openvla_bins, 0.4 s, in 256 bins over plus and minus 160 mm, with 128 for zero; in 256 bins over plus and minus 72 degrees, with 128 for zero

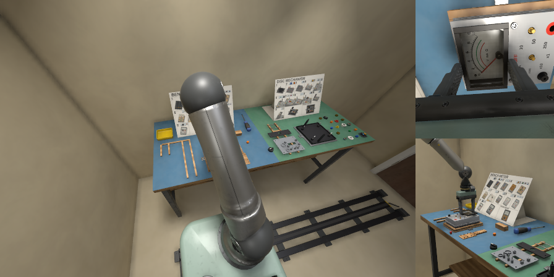R 37 31 831, 0 67 75, 24 72 -65, 71. Base. Head -14 48. Camera 727, 0 -66 -75

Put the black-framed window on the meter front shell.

128 130 130 128 128 128 141 128 128 128 128 128
